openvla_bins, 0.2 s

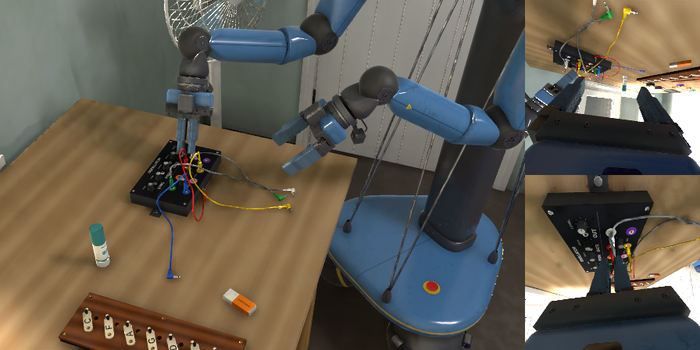R -167 -61 1294, -10 99 12, 99 11 -9, 13. L 45 -45 1180, -79 56 25, 18 60 -78, 94. Camera 867, 3 -77 -64

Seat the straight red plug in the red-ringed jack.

132 101 119 128 128 128 143 128 128 128 128 128 128 255
